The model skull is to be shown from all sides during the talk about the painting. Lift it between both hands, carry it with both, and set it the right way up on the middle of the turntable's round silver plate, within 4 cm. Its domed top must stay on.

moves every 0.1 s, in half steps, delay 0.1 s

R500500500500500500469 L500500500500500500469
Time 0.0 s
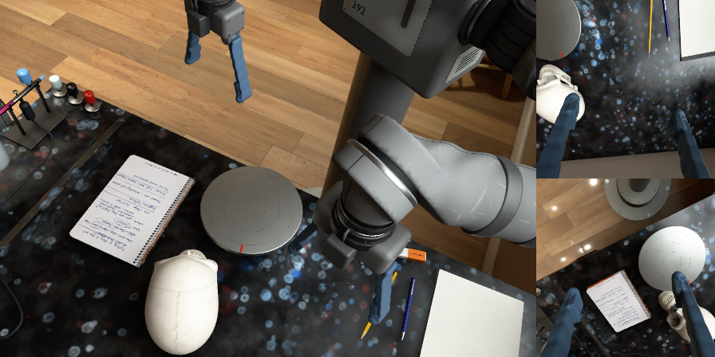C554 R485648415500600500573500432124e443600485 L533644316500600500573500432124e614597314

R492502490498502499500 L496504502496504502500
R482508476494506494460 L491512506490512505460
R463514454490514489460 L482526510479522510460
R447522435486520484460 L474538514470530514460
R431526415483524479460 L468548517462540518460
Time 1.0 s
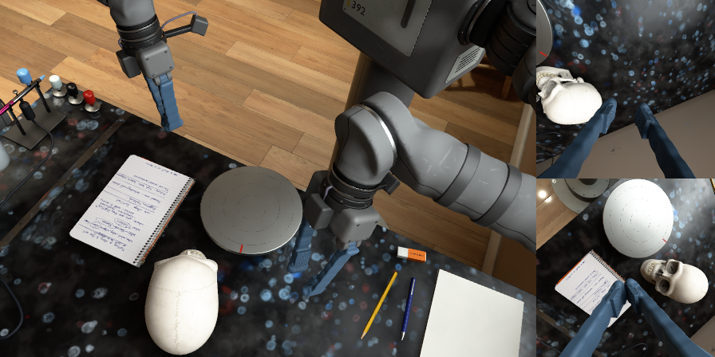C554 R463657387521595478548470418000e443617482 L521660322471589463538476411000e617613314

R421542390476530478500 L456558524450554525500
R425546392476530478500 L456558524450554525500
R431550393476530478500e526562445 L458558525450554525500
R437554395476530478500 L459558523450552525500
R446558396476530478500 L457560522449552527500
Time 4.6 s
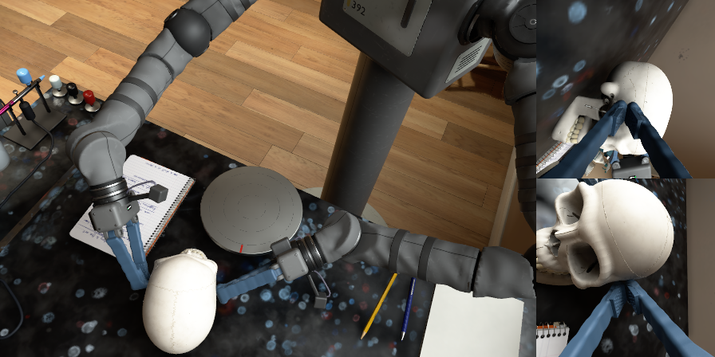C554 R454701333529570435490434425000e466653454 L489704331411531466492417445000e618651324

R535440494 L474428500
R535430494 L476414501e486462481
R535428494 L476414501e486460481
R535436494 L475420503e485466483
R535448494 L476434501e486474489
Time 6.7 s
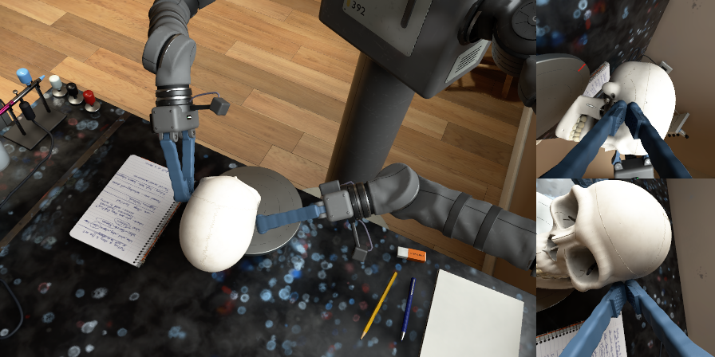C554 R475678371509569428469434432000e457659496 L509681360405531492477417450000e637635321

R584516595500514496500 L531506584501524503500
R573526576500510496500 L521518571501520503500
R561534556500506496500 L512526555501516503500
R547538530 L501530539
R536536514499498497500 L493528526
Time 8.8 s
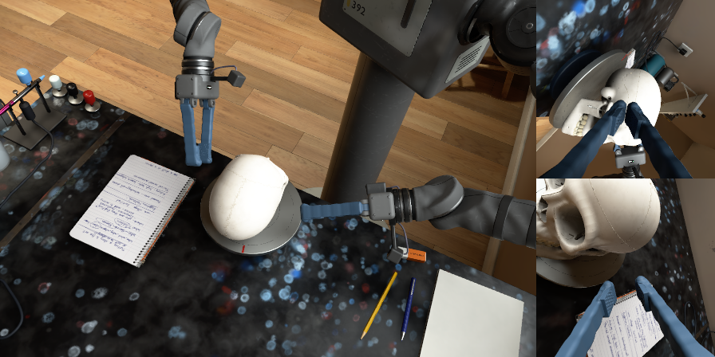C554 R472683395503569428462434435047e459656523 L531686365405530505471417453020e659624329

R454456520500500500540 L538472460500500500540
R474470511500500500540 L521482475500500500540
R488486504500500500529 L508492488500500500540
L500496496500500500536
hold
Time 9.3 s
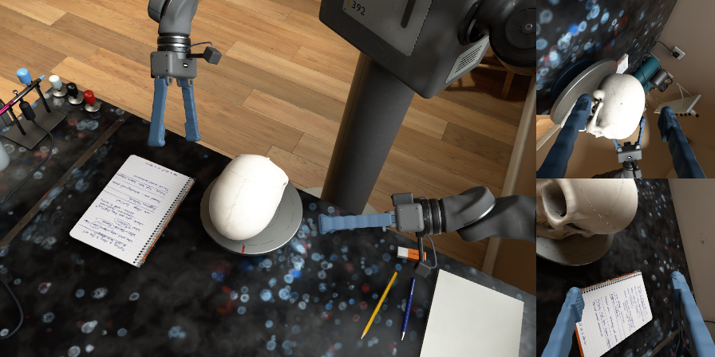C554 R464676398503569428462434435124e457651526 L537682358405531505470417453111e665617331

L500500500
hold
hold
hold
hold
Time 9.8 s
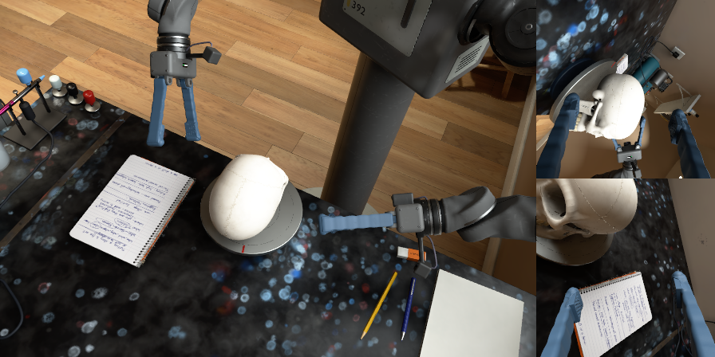C554 R464676398503569428462434435124e457651526 L537682358405531505471417453124e665617331

hold
hold
hold
hold
hold
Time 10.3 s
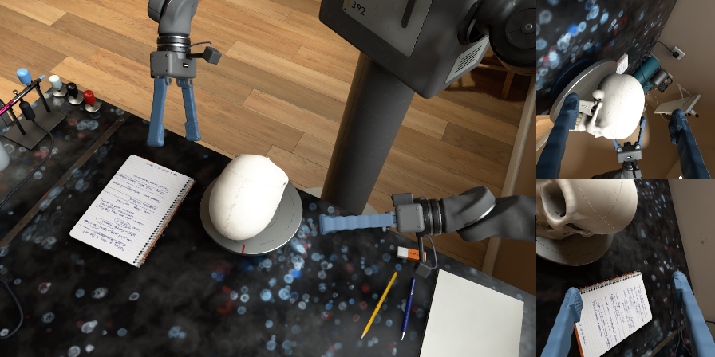C554 R464676398503569428462434435124e457651526 L537682358405531505471417453124e665617331

done
